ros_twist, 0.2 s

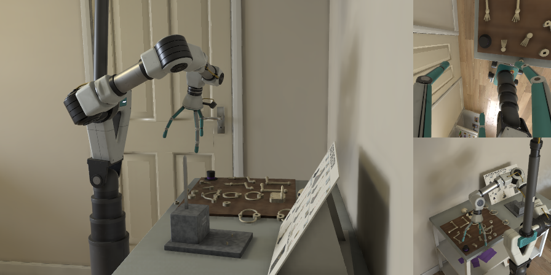R 293 177 184, -24 20 -95, -34 -93 -11, 175, tips 0 -96 200, 83 48 200, -83 48 200. Camera 897 -1583 485, -28 95 -16, 96 28 -3

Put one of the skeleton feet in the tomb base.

twist: {linear: {x: 0.098, y: -0.064, z: -0.087}, angular: {x: -0.30, y: -0.37, z: 0.03}}
gripper: {position: 0.175}
thumb: {thumb_x: 0.000, thumb_y: 0.000, thumb_z: 0.000}
index: {index_x: 0.000, index_y: 0.000, index_z: 0.000}
middle: {middle_x: 0.000, middle_y: 0.000, middle_z: 0.000}
